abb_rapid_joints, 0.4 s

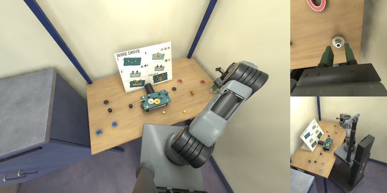R joints 37 55 71 0 54 -59, 516 -345 60, 1 0 -100, 37 -93 0, 34. Torso joints 554. Base. Head 5 60. Camera 7 172 716, 50 4 -86, 8 -100 0
MoveAbsJ [37.1,55.3,70.8,0.0,53.6,-59.1], vmax, fine, tool0;
g_MoveTo 33.6;
Set_torso [554.2];
Set_base [0.0,0.0,0.0];
Set_head [4.6,59.6];

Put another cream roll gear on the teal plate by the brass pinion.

MoveAbsJ [37.0,56.8,70.9,0.0,52.0,-59.0], vmax, fine, tool0;
Set_base [0.1,0.0,0.0];
